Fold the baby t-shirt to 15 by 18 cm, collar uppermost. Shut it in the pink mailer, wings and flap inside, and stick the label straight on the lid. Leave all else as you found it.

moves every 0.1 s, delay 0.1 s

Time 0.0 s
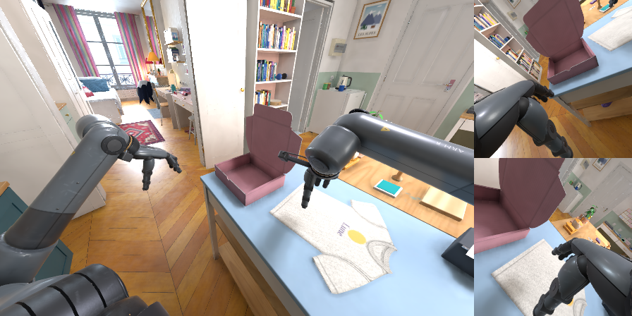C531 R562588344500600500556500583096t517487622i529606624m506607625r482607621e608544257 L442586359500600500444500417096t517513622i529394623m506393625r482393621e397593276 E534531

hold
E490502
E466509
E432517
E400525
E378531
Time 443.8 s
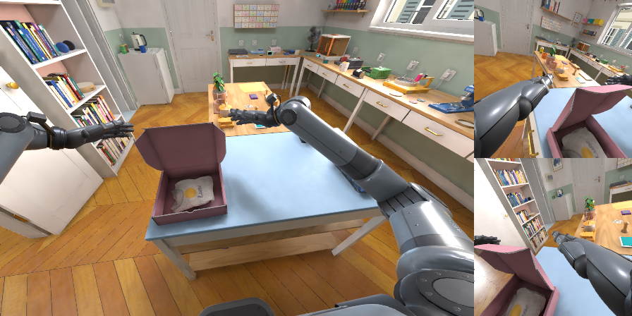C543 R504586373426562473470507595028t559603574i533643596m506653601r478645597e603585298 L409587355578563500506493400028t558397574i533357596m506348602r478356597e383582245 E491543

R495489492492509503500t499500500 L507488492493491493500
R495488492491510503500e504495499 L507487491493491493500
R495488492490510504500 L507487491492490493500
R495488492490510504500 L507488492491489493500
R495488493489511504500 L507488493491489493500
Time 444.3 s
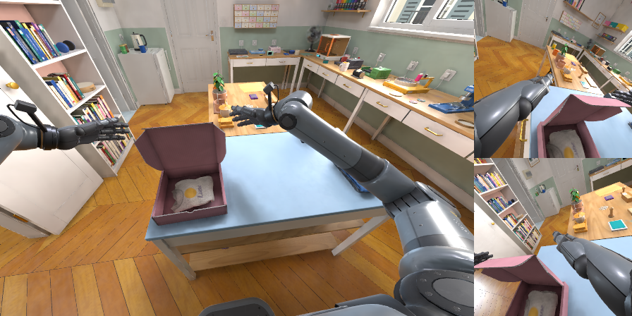C543 R501579369418553477487522597028t558603574i533643596m506653601r478645597e605583297 L413580351585553507522478405028t558397574i533357596m506348602r478356597e380578237 E491543

R494488493489512505500 L507488494491489492500
R494489493489512505500 L507489495491488492500
R494490494488512505500 L508490496491488492500
R494490495488512505500 L508491496490488492500
R494492495488512504500 L507491498490487491500
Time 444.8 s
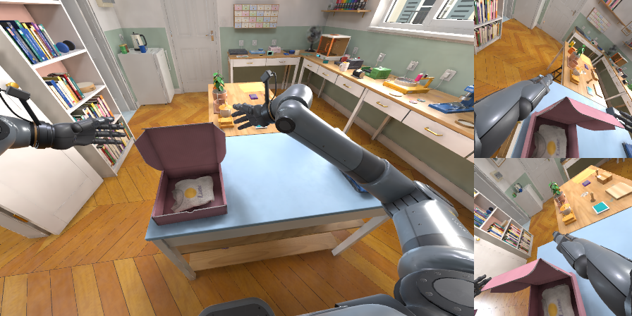C543 R498573366410541487506542590028t558603574i533643596m506653601r478645597e604583297 L417574349589542519537458417028t558397574i533357596m506348602r478356597e378572231 E491543

R494493495488512504500 L506493500491487491500
R495494496488512505500 L506494501491488492500
R495496497489511504500 L505495502491489493500
R494496499490510504500 L506496503492490493500
R493496502491510504500 L506497505493490493500
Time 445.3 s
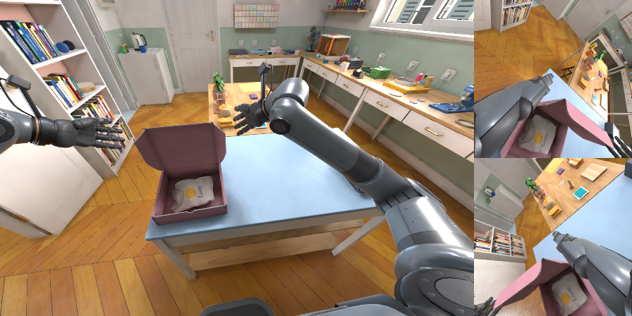C543 R495569364405532500521562576028t558603574i533643596m506653601r478645597e601583300 L420570349589533533546439436028t558397574i533357596m506348602r478356597e377565229 E491543

R493497503492509503500 L506497506493491494500
R492497504492509503500 L505497507493492494500
R492497506492508503500 L505497507493492494500
R492498507492508503500 L505498508494492495500
R493498507493508503500 L505499508494492496500
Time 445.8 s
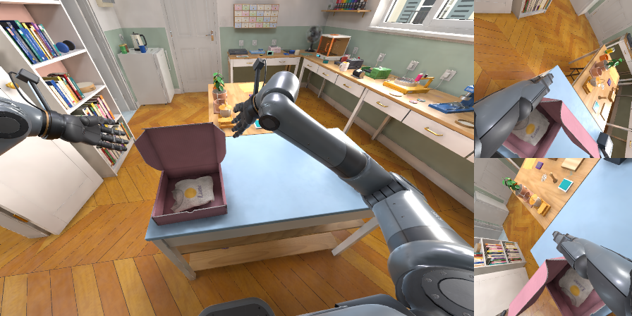C543 R491567367404527512528574561028t558603574i533643596m506653601r478645597e595583304 L423568353586527544548426453028t558397574i533357596m506348602r478356597e377561232 E491543

R494499507494507502500 L504499508495493496500
R494499507494506502500 L504499508495494496500
R494500506494505502500 L504499508496494496500
R495500506495505502500 L503499508497495496500
R496499504497504502500 L502500506497496497500
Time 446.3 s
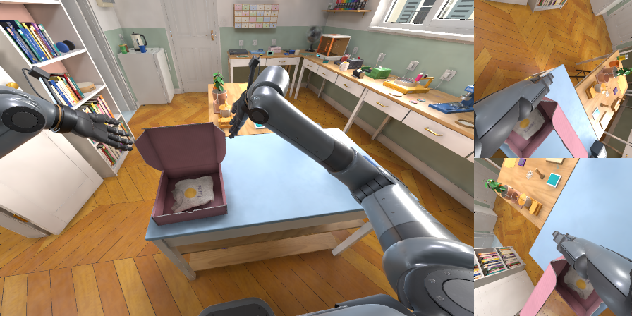C543 R487567371405525520532582548028t558603574i533643596m506653601r478645597e589582308 L425567358582525552547419466028t558397574i533357596m506348602r478356597e377560238 E491543

hold
hold
hold
R499500500 L502500501
R498501501 L504500502
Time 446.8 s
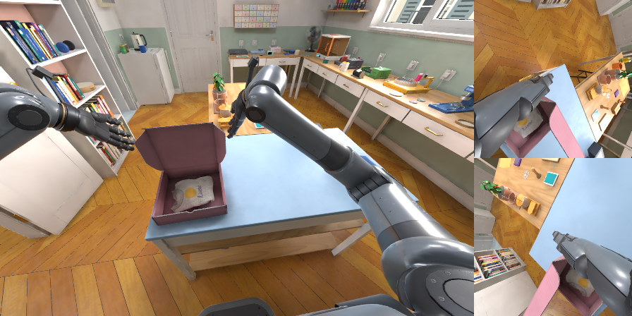C543 R487567372406524522532583546028t558603574i533643596m506653601r478645597e588582309 L425567359581525554546417469028t558397574i533357596m506348602r478356597e378561240 E491543

R496501501 L505500503
R496501501 L505499504
R496501500 L506499504
R495501500 L506500503
R495500499 L507499503
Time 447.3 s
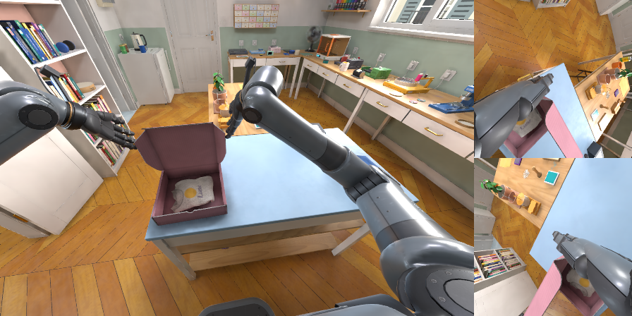C543 R485567372405524522532583546028t558603574i533643596m506653601r478645597e586582309 L428567361581525554546417468028t558397574i533357596m506348602r478356597e378562242 E491543

R495500498 L507500502r500500501
R494500497 L507500501
R493500497r500499501e498497502 L507499500r500501501
R493500497 L507500499r500500499
R493500497 L508500499r500500499
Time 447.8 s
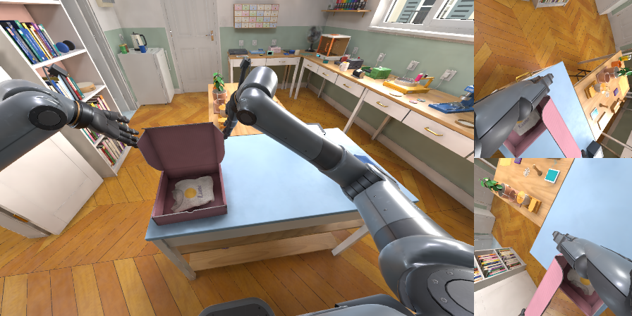C543 R481568371406524522532583546028t558603574i533643596m506653601r478645596e585582310 L431567362581525554546417468028t558397574i533357596m506348602r478355596e379563245 E491543

R492500496 L508500499r500501501
R492500497r500498502 L508500499
R493500497r500498503 L507500500
R493500497r500497504 L507500501r500503503
R493500498 L507500501r500503504
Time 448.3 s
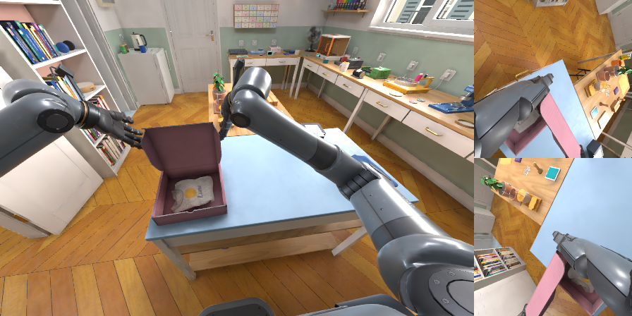C543 R478568370406525522532583546028t558603574i533643596m506653601r478646595e582581311 L435567362581525554547417469028t558397574i533357596m506348602r478354594e379563246 E491543

R494500498r500497503 L507500501
R494500498 L506500501
R494500498r500497504 L506501500r501504505
R495500498r501496505 L506501500
R496500499 L505500501r501504505
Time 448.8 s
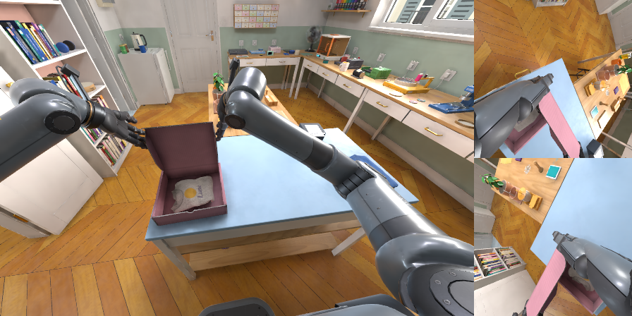C543 R475568369406525522533583546028t558603574i533643596m506653601r478646595e580581312 L438567362580525554547418469029t558397574i533357596m506347601r478355596e379563248 E491543

Rr501495506 L504500501
R498500500
Rr501495505 Lr500503503
R499500499
Lr500503503
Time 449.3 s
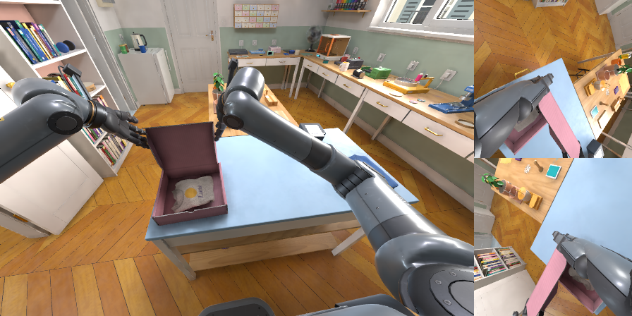C543 R474568369406525522533583546028t558603574i533643596m506653601r478645597e580581312 L439567362580526554547418469029t558397574i533357596m506346601r478355597e380563248 E491543

Lm500501502r501504504
R499499500
R498499502 L501500503
R498499504 L501500505
R498499506 L501500507r500504504
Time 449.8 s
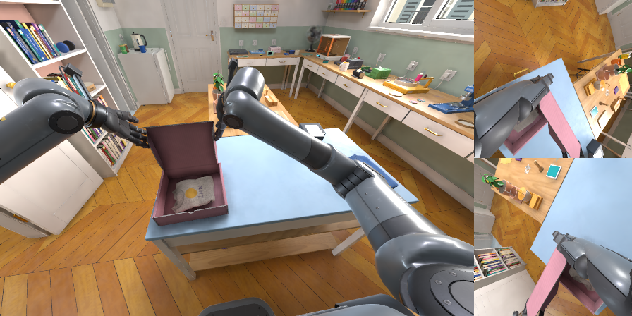C543 R474568369406525522533583546029t558603574i533643596m506653601r478644597e580581312 L439567363580526554547418468029t558397574i533357596m506346601r478356597e380564249 E491543

R497499508 L500499508
R497499509 L500499510m500501501r501504505
R497500509 L500500510
R496500510 L500500510m500501500
R496499510 L500499511m500500499r500502503
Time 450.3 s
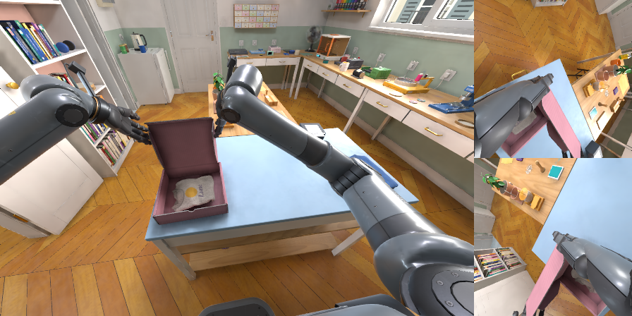C543 R473567374406525522533583546029t558603574i533643596m506653601r478644597e578580313 L438567367580526554547418469029t558397574i533357596m506347601r478357599e381565253 E491543

R497499510 L500499511m500501500r500502502
R497500510m500499501 L500500511
R497499509 L499501510m500502502r500502502
R497499508 L500500508m500500501r500500499
R497500506 L500500507m500500501r500499498
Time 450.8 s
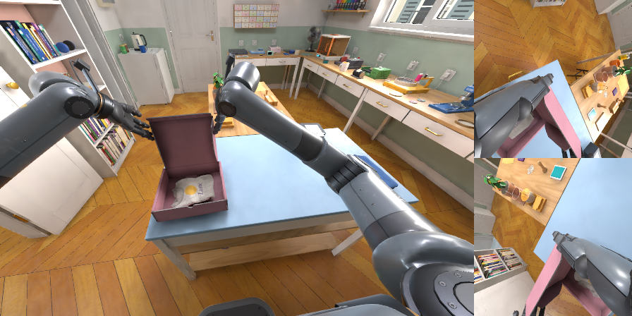C543 R472567379406525522533583546028t558603574i533643596m506653601r478643598e575579315 L437567373580526554547418469028t558397574i533357596m506348601r479359601e383566257 E491543

R498500504500500501500 L500500506m500501502r500499497
R498499502m500499501 Lm500501501r500499497
Lr500498496
Lr500498496
Lr500498495
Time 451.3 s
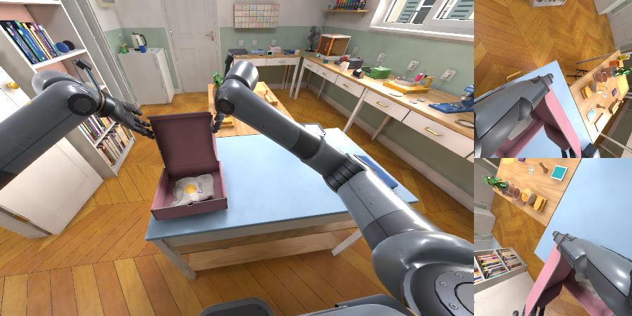C543 R472567381406525522533582546028t558603574i533643596m506653601r478643598e574578315 L437567374580526554547418469029t558397574i533357596m506347601r478358600e384566259 E491543

Rr500498503 Lr500498495
Lr500499495
Lr500499496
Rr500498502 Lm500502502r500501500
Rm500498502r500497503 Lr500501502
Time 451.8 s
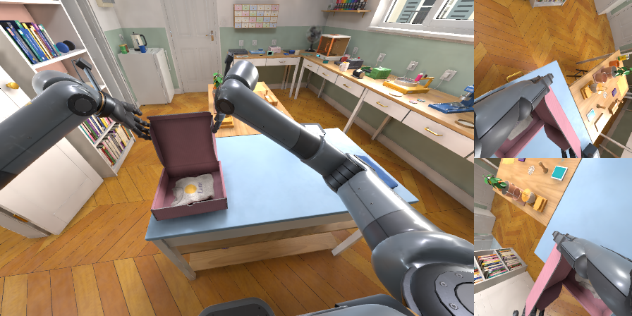C543 R472567381406525522533582546028t558603574i533643596m506653601r478644598e574578315 L437567374580526554547418469029t558397574i533357596m506346600r478354592e384566259 E491543

Rr500498502 Lm500503503r500502504
R499500500 L502500499
R500500497 L503500497m500503504r500503504
R501500495 L503500495r500503504
R501500493m500498502 L503500494r500503504
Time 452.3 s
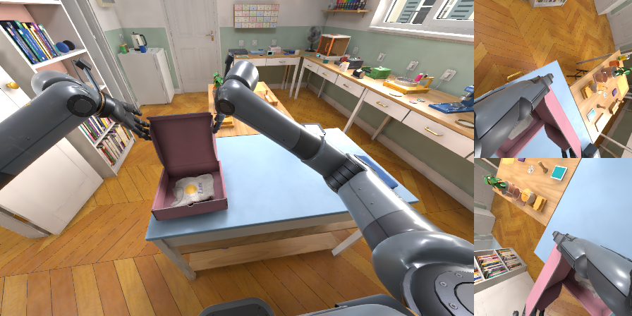C543 R472567380406525522533582546028t558603574i533643596m506653601r478644597e574578315 L437567373580526554548418469029t558397574i533357596m506346600r478354594e383566259 E491543

R501500492 L504500493r500503504
R502500492m500498503e507501498 L504501492r500503504
R502501491 L504501491r500503504
R501501490 L505500490m500503503r500503504
R501501490m500499502r500499502 L505501490r500503504
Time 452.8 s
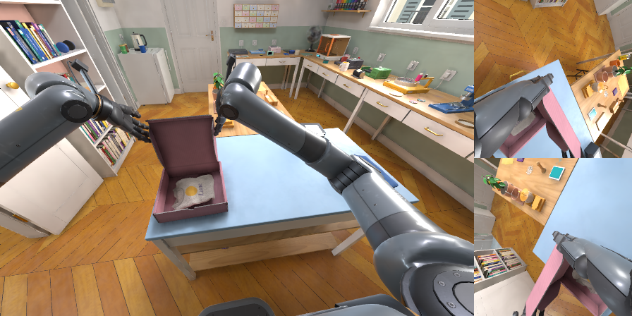C543 R473567375406525523533582546028t558603574i533643596m506653602r478644597e577579314 L438567369580526554548418469029t558397574i533357596m506347601r478355595e382565255 E491543

R501501489m500499501 L505502490r500502503
R502502489m500498502r500499501 L504502490r500503504
R502504488m500497503r501495504 L505503489
R501505488m500499501r501496504 L505504488
R501505488r500498502 L504505488r500503504e496495487
